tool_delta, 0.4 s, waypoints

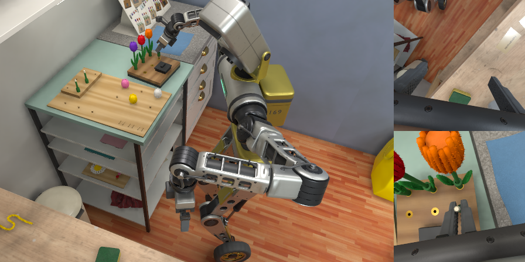R -147 964 1433, -47 86 19, 38 0 93, 7. L 0 822 461, 0 100 0, 11 0 -99, 110. Base. Camera 1056, 4 74 67, 100 -5 0

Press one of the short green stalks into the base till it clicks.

R495500509500500499493 L500500499 B501500500
